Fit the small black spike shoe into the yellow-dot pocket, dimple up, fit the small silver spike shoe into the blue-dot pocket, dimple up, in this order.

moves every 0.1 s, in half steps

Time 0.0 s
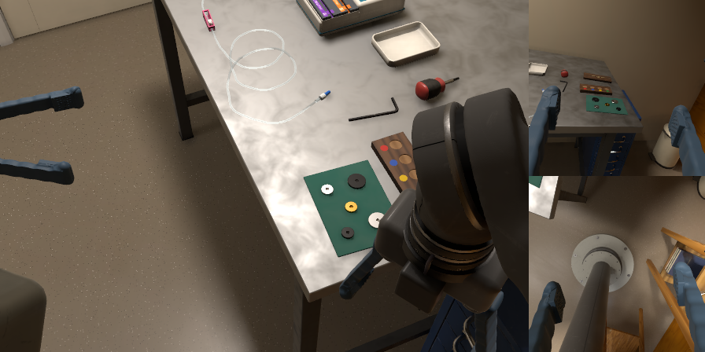C553 R533649314500600500580500440124e575601244 L435657386599507510511492401124e370708316

L500500500500500500460
L518508499502506506460
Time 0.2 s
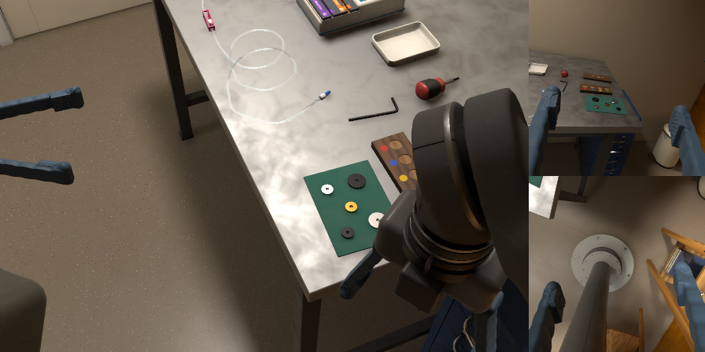C553 R533649314500600500580500440124e575601244 L435657386599507510511493401124e370708316

L544522497505518518460
L573534495508528529500
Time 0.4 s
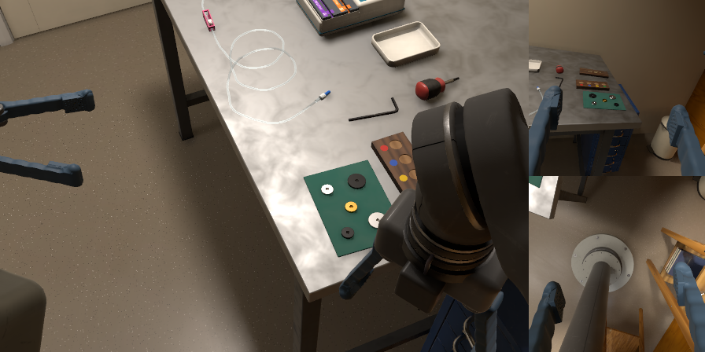C553 R533649314500600500580500440124e575601244 L438659385599510506507494400121e368707319

L591542492510532533460
L603546491510532535460
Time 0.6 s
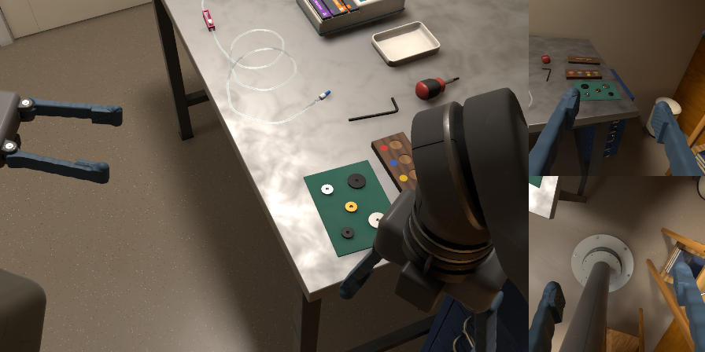C553 R533649314500600500580500440124e575601244 L448663385597522495495498400084e364705327

L613550492512532535460e491474624
L619550493512532535460
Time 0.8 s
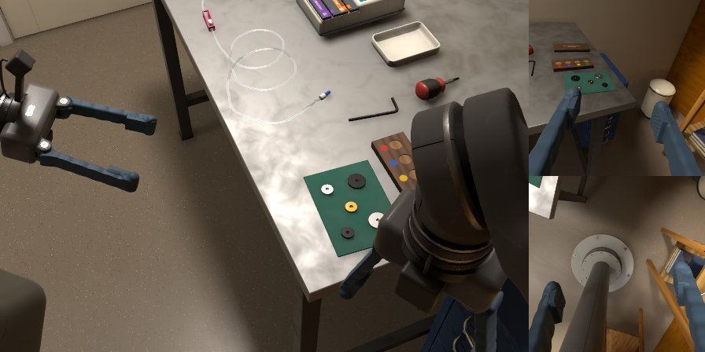C553 R533649314500600500580500440124e575601244 L458668384593533486485500401073e363703338

L623550493512532533460
L623548493510532535466
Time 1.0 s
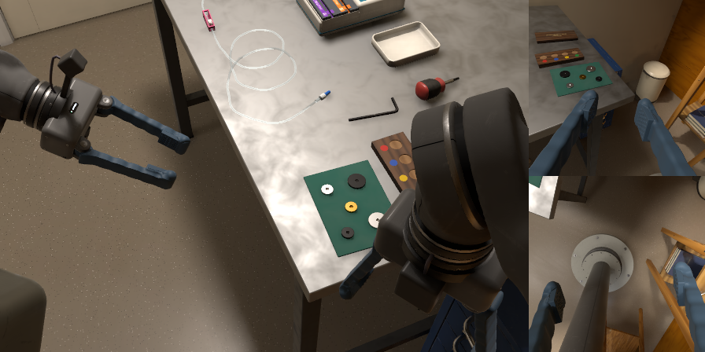C553 R533649314500600500580500440124e575601245 L469672383588542478475501403044e365700351

L623548493510530535500e559450653
L621550495512530535500e582446646
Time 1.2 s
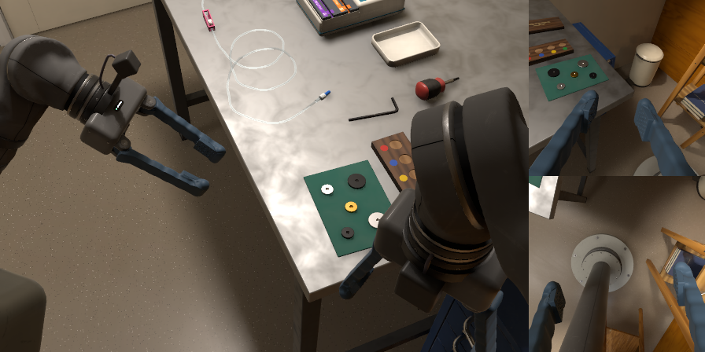C553 R533649315500600500580500440124e575601245 L480676382580552471465501406037e369695365

L619550494512530533500e601446632
L615550496514524535500e612444616
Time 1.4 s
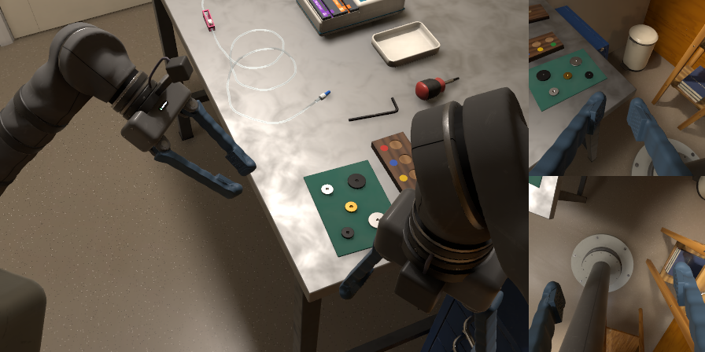C553 R533649314500600500580500440124e575601245 L491681381571561465456500410027e378691377

L610550498517514539500e621446599
L604550499521504542500
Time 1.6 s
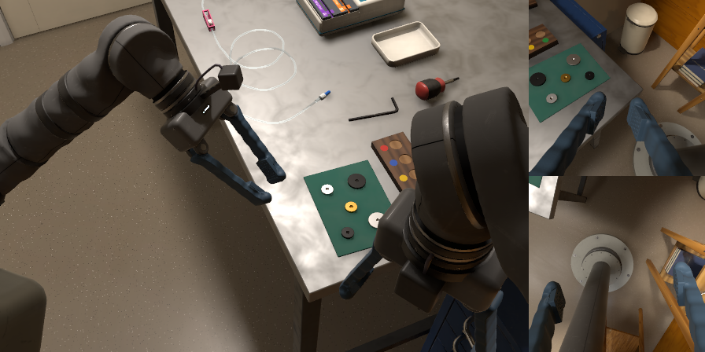C553 R533649315500600500580500440124e575601245 L500685381562571466452499412027e388686386

L596548501523500542500
L586546500523498542500
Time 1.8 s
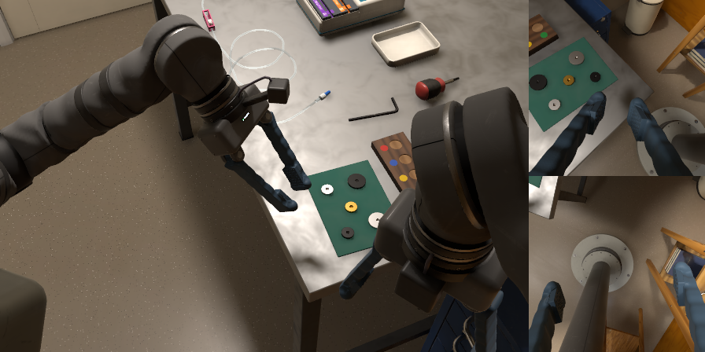C553 R533649315500600500580500440124e575601245 L508690381552580471452499412027e400681392

L576542501523498542500e621430549
L568540501523500542500e615418546
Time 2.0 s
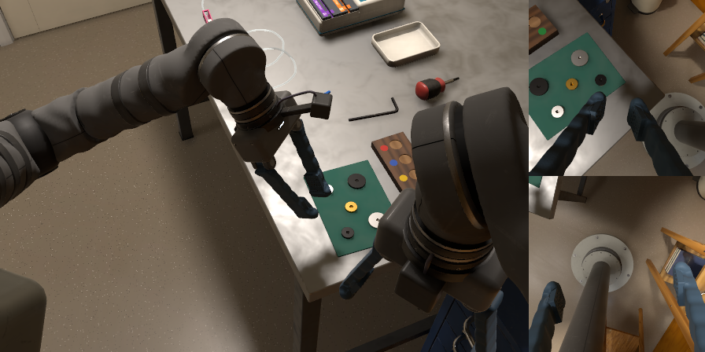C553 R533649314500600500580500440124e575601245 L515694380541588477453499412027e411676396

L558540502523500542500e609408540
L548538501523500542500e606404532
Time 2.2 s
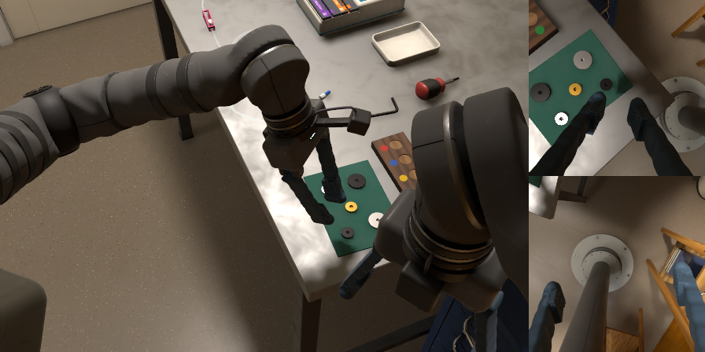C553 R533649314500600500580500440124e575601245 L520698380529594483452499412027e421668400

L540536503523500542500e605402520
L532532504523500540500e604402509
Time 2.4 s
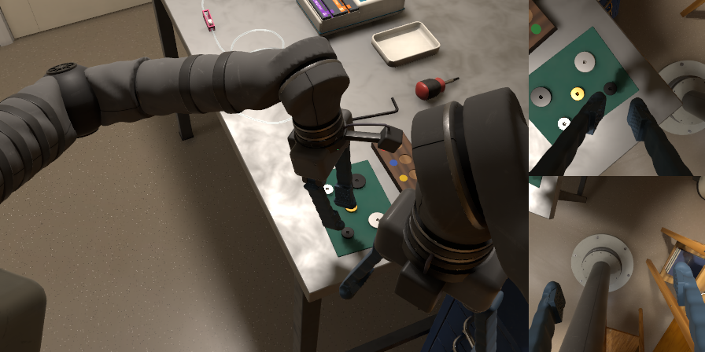C553 R533649314500600500580500440124e575601245 L524701380517598490452499412027e430659402

L524528504523500540500e602404499
L514518503518498531500e581424494
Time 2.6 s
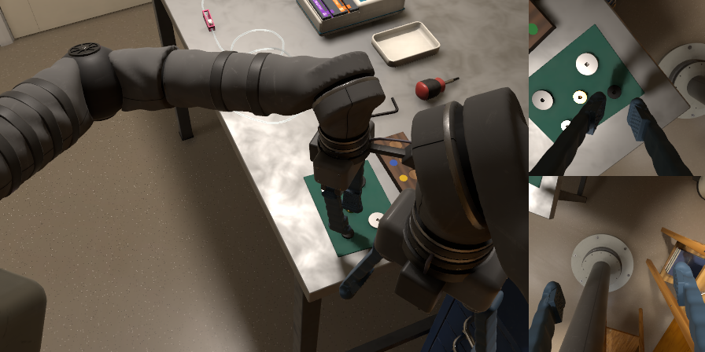C553 R533649314500600500580500440124e575601245 L526703381505600497452499412027e439651402

L506508502511498519500
hold
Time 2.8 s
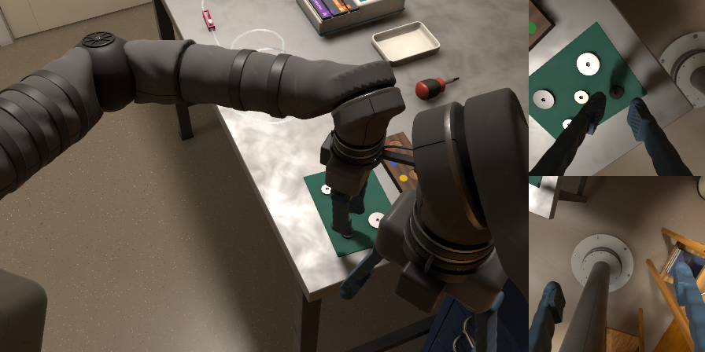C553 R533649314500600500580500440124e575601245 L526704381500600500453500412027e445645401

hold
hold
L502524498
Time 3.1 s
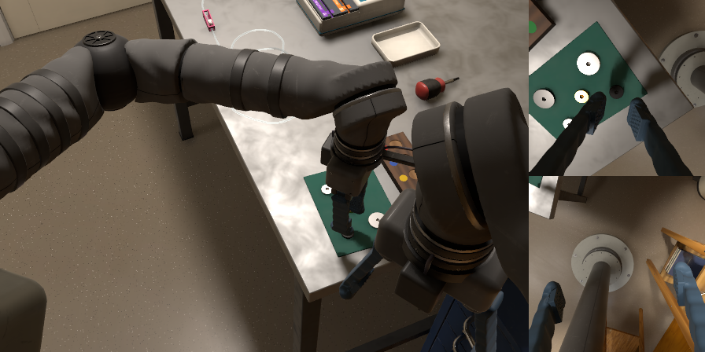C553 R533649314500600500580500440124e575601244 L526704381500600500453500412027e445645401

L504546498
L504556498
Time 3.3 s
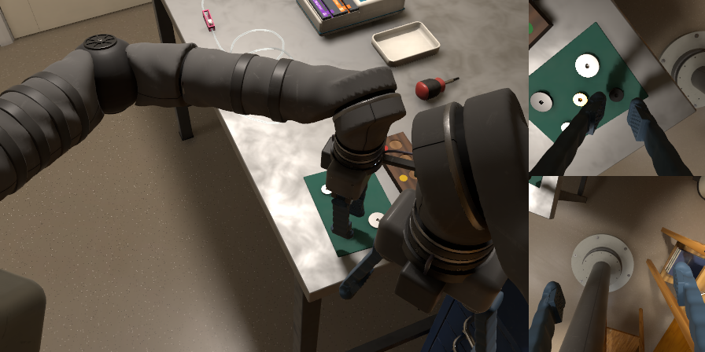C553 R533649314500600500580500440124e575601244 L526707381500600500453500412027e445647400

L504548500
L502534500e500508498
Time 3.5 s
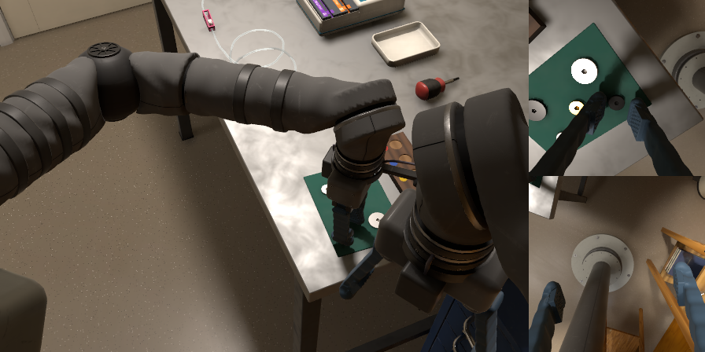C553 R533649314500600500580500440124e575601244 L527712381500600500453500412027e445649400

L500522500e500496502
L500510500
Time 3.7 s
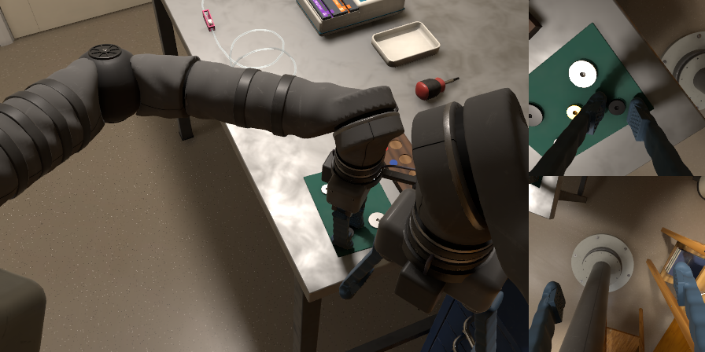C553 R533649314500600500580500440124e575601244 L527714381500600500453500412026e445649400

hold
hold
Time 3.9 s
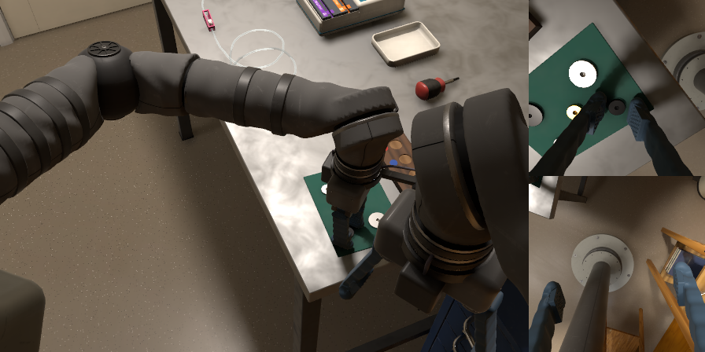C553 R533649314500600500580500440124e575601244 L527714381500600500453500412026e445648400

hold
L500508500500500500490
L500508500500500500490
L500508500500500500490
hold
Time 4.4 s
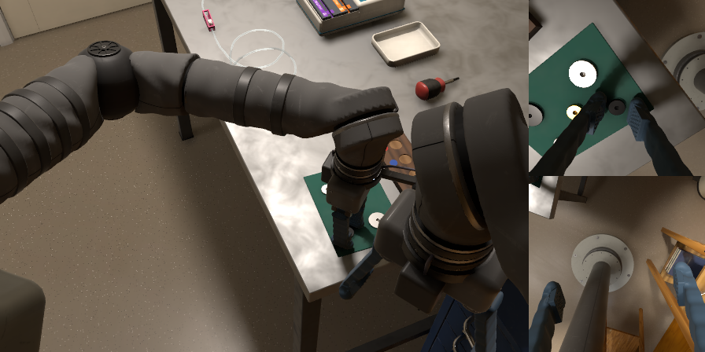C553 R533649314500600500580500440124e575601244 L527714381500600500453500412024e445648400

hold
L500508500500500500497
L498494500
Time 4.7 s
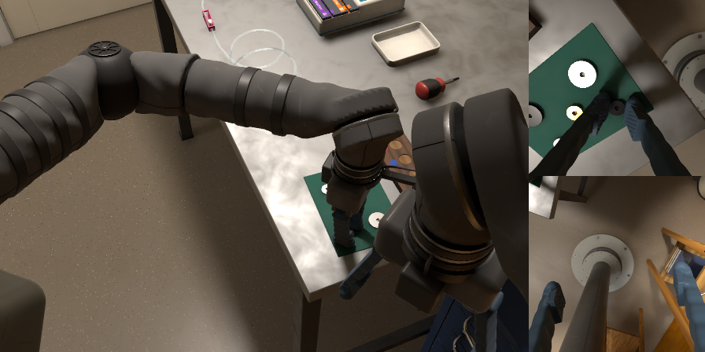C553 R533649314500600500580500440124e575601244 L527714381500600500453500412017e445648400

L498472500500500500497
L500460500
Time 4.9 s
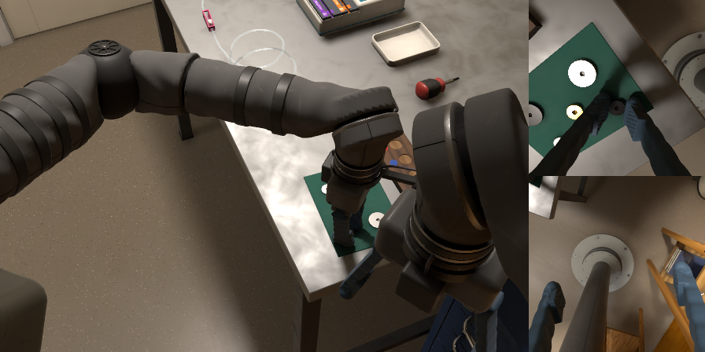C553 R533649315500600500580500440124e575601244 L527713381500600500453500412017e445648400

L500466500
hold
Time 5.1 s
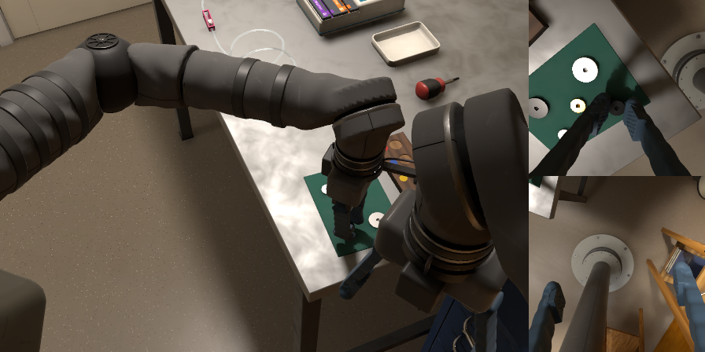C553 R533649314500600500580500440124e575601244 L527709381500600500453500412017e445645401

hold
hold
hold
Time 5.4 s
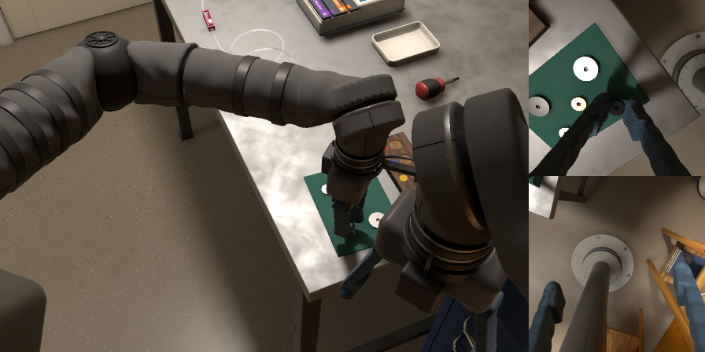C553 R533649314500600500580500440124e575601244 L527708381500600500453500412017e445645401

hold
L517486517498508500500
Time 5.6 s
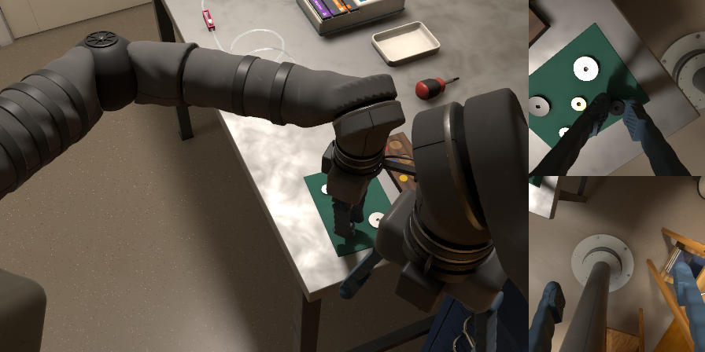C553 R533649314500600500580500440124e575601244 L527708381500600500453500412017e445645401

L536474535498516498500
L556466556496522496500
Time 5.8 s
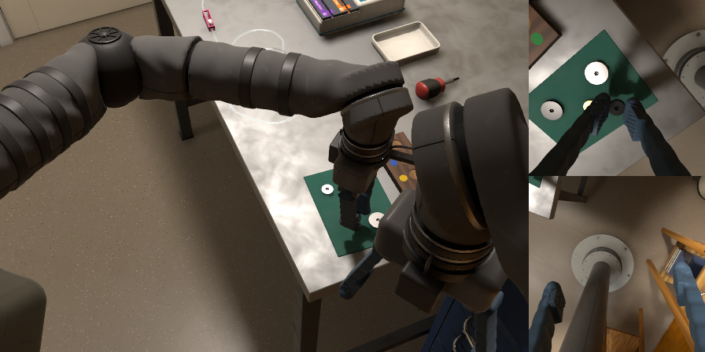C553 R533649315500600500580500440124e575601244 L530706384501600499448500414017e447643401

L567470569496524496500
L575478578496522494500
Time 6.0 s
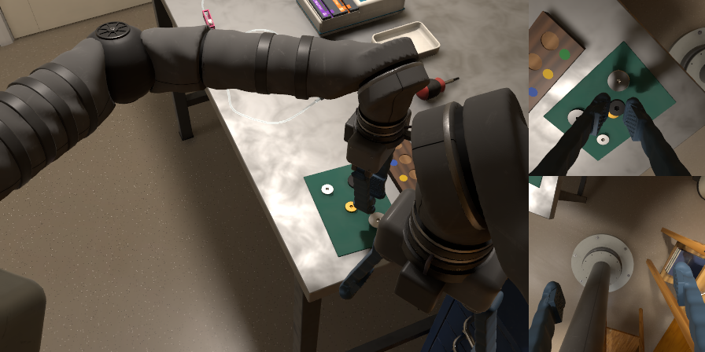C553 R533649314500600500580500440124e575601244 L536703391502600497442499418017e451640399

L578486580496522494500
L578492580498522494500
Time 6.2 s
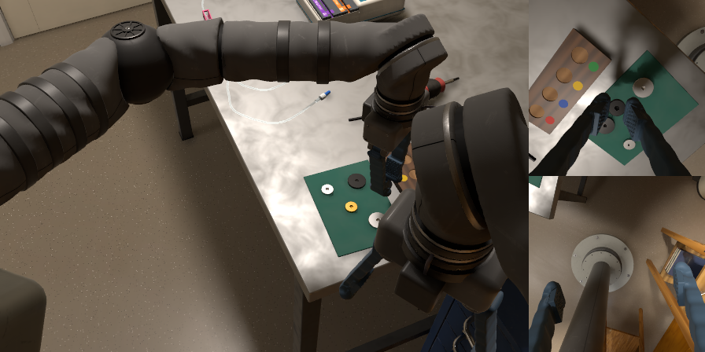C553 R533649314500600500580500440124e575601245 L543702398503600495437498422017e456637396

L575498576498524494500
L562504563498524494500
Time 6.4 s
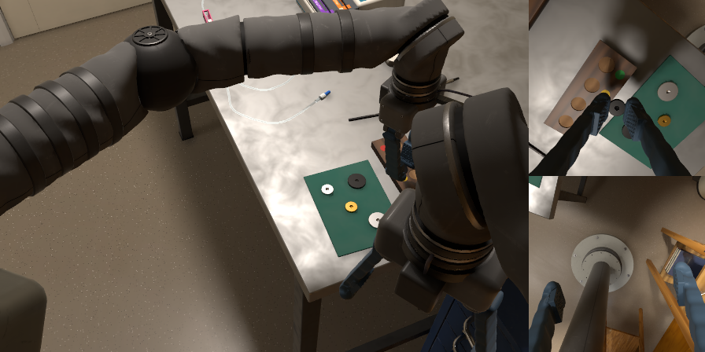C553 R533649314500600500580500440124e575601245 L550702404504600494431498427017e464635391

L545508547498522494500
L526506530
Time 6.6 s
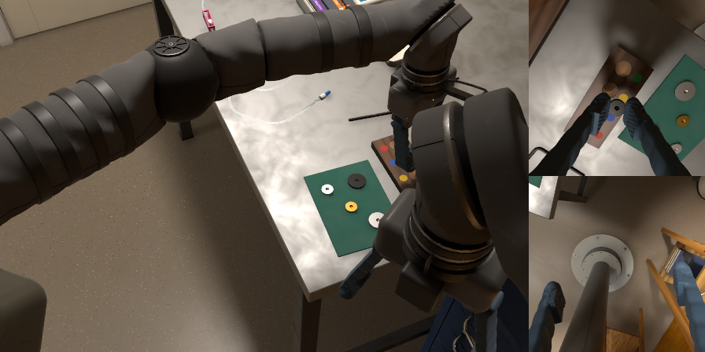C553 R533649314500600500580500440124e575601245 L554702408505600493427499432017e471634385

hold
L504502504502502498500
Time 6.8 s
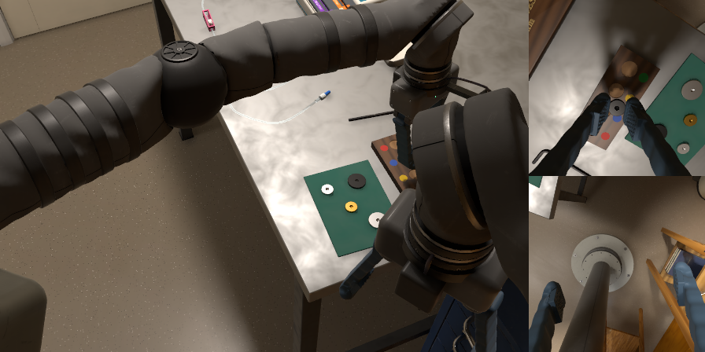C553 R533649314500600500580500440124e575601245 L554703409505600493426499433017e474633382

hold
hold
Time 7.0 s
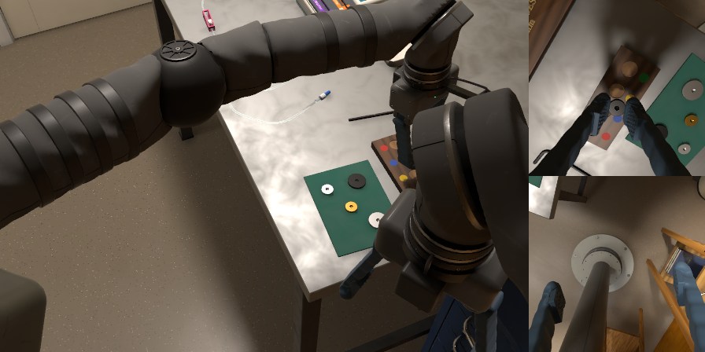C553 R533649314500600500580500440124e575601244 L555703409506600493426500433017e473633383

L508518495
L513534491
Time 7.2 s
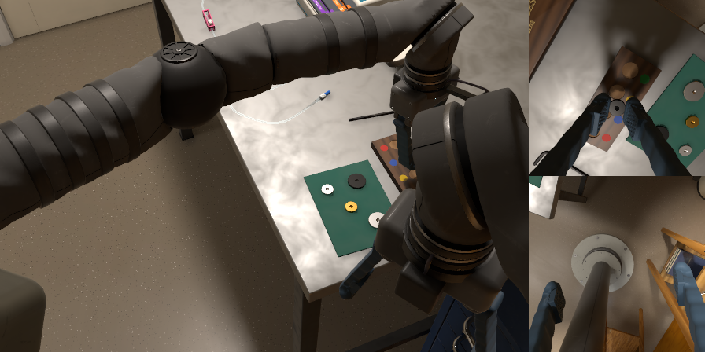C553 R533649314500600500580500440124e575601244 L555704408506600493426500433017e473634382

L513542489
L506536494
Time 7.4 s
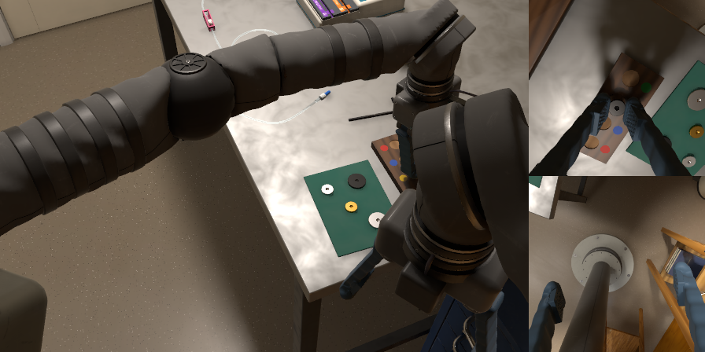C553 R533649314500600500580500440124e575601244 L556708407506600493426500433017e476635380

L502524498
L500516500
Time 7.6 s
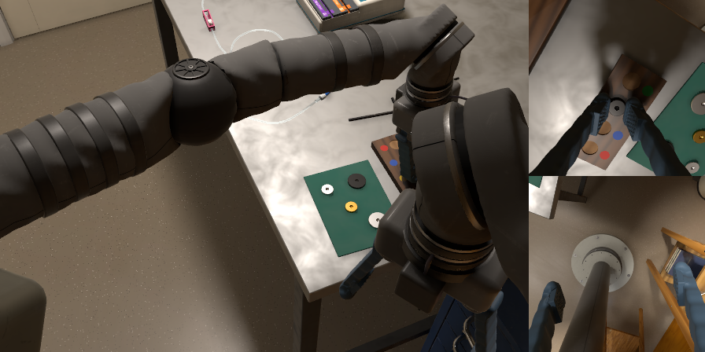C553 R533649314500600500580500440124e575601244 L556710407506600493426500433017e476637379

hold
hold
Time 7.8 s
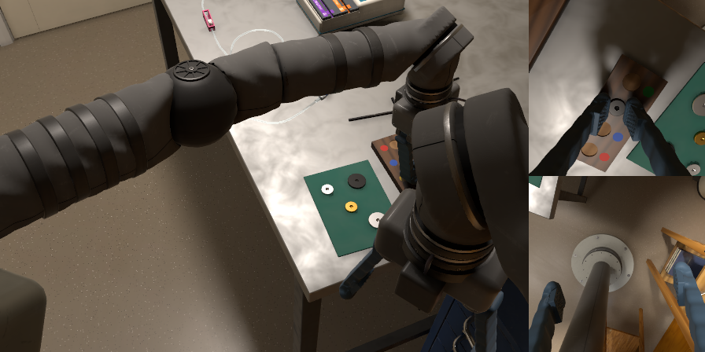C553 R533649314500600500580500440124e575601244 L556711407506600493426500433017e476637378

hold
L500500502
hold
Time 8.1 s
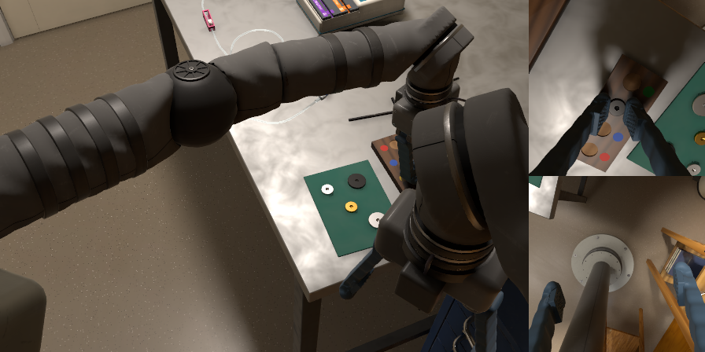C553 R533649314500600500580500440124e575601244 L556711407506600493426500433017e476637378

L502500502
hold
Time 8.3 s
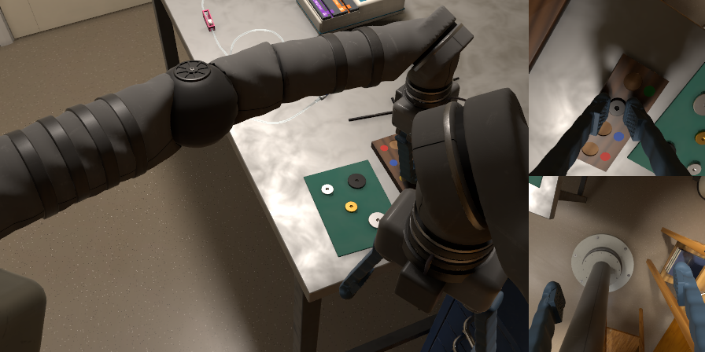C553 R533649314500600500580500440124e575601244 L556711408506600493426500433017e477637378

hold
L500500500
hold
L500500500500500500505
